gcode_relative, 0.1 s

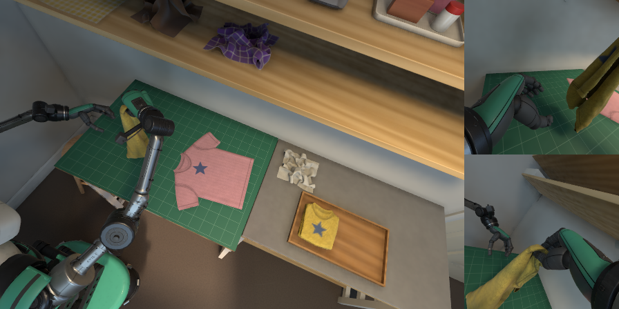R 689 -175 361, 24 47 -85, 40 75 53, 0, tips 27 51 121, 18 62 126, 5 47 121, -12 51 122, -27 53 109. L 695 14 153, 4 -78 -63, -98 8 -17, 59, tips 15 -10 124, 21 -84 125, 4 -84 125, -13 -84 122, -28 -86 109. Base. Camera 325 -625 1007, 48 9 -87, 39 -91 12

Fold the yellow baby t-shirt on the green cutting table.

T2 G91 G1 X-0.6 Y-5.9 Z5.5 A-1.1 B0.8 C0.4 S47.4
T2 M100 (middle) 0.0 1.9 0.0
